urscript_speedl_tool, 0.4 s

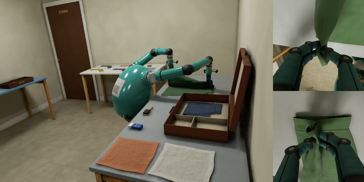R 659 615 1915, 7 98 18, -38 20 -91, 1, tips 0 -11 146, 12 7 146, -12 7 147. L 327 534 2141, 8 98 18, -39 20 -90, 0, tips 0 10 145, 12 -3 146, -12 -3 146. Base. Camera 1506, -3 31 95, 99 10 0

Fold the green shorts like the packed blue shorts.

speedl(in_tool([0.000, 0.000, 0.000, 0.00, 0.00, 0.00]), a=5) # right
rq_move(255) # right
set_thumb([0.000, 0.000, 0.000]) # right
set_index([0.000, 0.000, 0.000]) # right
set_middle([0.000, 0.000, 0.000]) # right
speedl(in_tool([0.000, 0.000, 0.000, 0.00, 0.00, 0.00]), a=5) # left
rq_move(255) # left
set_thumb([0.000, 0.000, 0.000]) # left
set_index([0.000, 0.000, 0.000]) # left
set_middle([0.000, 0.000, 0.000]) # left
set_base([0.003, 0.003, 0.000])
